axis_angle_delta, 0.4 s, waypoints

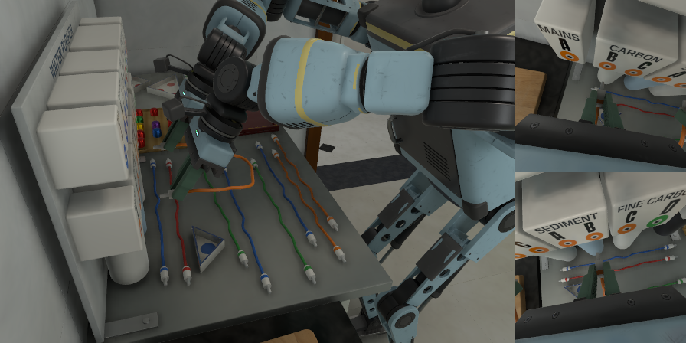R 665 -20 1010, 54 0 -84, -1 -100 0, 13. L 664 150 1013, 55 0 -84, 1 -100 1, 13. Base. Camera 686 697 1409, -23 -80 -56, -96 27 1

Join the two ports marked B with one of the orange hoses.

right position: 0.6 0.0 -0.1; rotation: -0.04 -0.87 -0.49 0.2; gripper: 0.0
left position: 0.5 0.0 -0.2; rotation: -0.14 -0.90 0.41 0.2; gripper: 0.0
base: 0.0 0.0 0.0
